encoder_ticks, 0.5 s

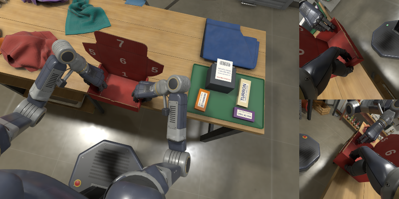R joints 44 37 -50 91 74 -102 -70, 424 -138 828, 0 11 -99, -10 99 11, 3, tips 18 39 123, 24 58 124, 6 56 123, -10 44 55, -22 42 51. L joints 18 38 -39 92 48 -109 -55, 436 93 830, 1 26 -96, 5 96 26, 23, tips 15 -37 124, 24 -75 125, 6 -75 125, -10 -40 66, -21 -39 59. Torso joints 517. Base. Camera 165 -201 1610, 33 3 -95, 23 -97 5
2549,2463,1479,3080,2886,886,1256,3,18,39,123,24,58,124,6,56,123,-10,44,55,-22,42,51,2255,2482,1602,3097,2591,802,1418,23,15,-37,124,24,-75,125,6,-75,125,-10,-40,66,-21,-39,59,517,0,0,2048

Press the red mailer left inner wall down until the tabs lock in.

2550,2452,1471,3064,2876,892,1242,0,20,72,105,21,42,117,5,43,116,-10,43,56,-21,41,51,2295,2447,1654,3090,2668,828,1357,4,16,-47,120,24,-69,124,6,-69,124,-10,-41,63,-21,-39,57,516,0,0,2048
